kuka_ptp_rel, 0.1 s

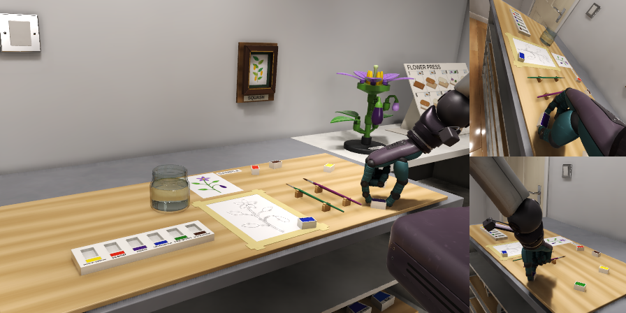R joints 53 44 40 115 28 29 -111, 455 -8 28, 2 4 -100, 44 90 5, 14, tips 15 26 124, 16 66 125, 7 44 71, -10 40 62, -21 39 56. Torso joints 696. Base. Camera -306 469 359, 94 -20 -28, -19 -98 4

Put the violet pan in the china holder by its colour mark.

PTP_REL {A1 0.07, A2 -0.43, A3 0.10, A4 0.02, A5 0.05, A6 0.32, A7 0.22}
GRIP(0.0)
SET_middle({middle_x 0.2, middle_y 0.0, middle_z -1.6})
SET_ring({ring_x 0.1, ring_y -0.4, ring_z -1.7})
